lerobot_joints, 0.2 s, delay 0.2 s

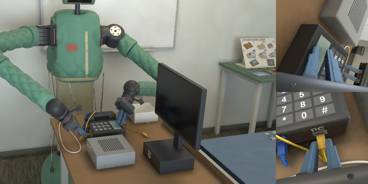R joints 96 34 -122 91 -37 37 -75, 813 -39 41, -8 68 -73, 99 11 -1, 15. L joints 42 46 -50 116 -134 60 89, 794 142 86, 59 -42 -69, 30 -68 67, 12. Torso joints 638. Base. Camera 2467 -236 828, -91 26 -32, 25 97 5
{"right_j1.pos": 95.7, "right_j2.pos": 33.9, "right_j3.pos": -121.5, "right_j4.pos": 91.0, "right_j5.pos": -37.0, "right_j6.pos": 37.2, "right_j7.pos": -74.8, "right_grip.pos": 14, "left_j1.pos": 42.0, "left_j2.pos": 45.6, "left_j3.pos": -49.7, "left_j4.pos": 115.5, "left_j5.pos": -134.2, "left_j6.pos": 60.1, "left_j7.pos": 89.3, "left_grip.pos": 11, "t1.pos": 638.4, "forward.pos": 0.0, "left.pos": 0.0, "turn_left.pos": 0.0}

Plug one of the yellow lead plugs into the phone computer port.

{"right_j1.pos": 95.2, "right_j2.pos": 33.4, "right_j3.pos": -121.0, "right_j4.pos": 91.0, "right_j5.pos": -36.7, "right_j6.pos": 36.6, "right_j7.pos": -74.8, "right_grip.pos": 0, "left_j1.pos": 41.9, "left_j2.pos": 45.4, "left_j3.pos": -50.0, "left_j4.pos": 115.2, "left_j5.pos": -134.0, "left_j6.pos": 60.2, "left_j7.pos": 89.2, "left_grip.pos": 13, "t1.pos": 637.8, "forward.pos": 0.0, "left.pos": 0.0, "turn_left.pos": 0.0}
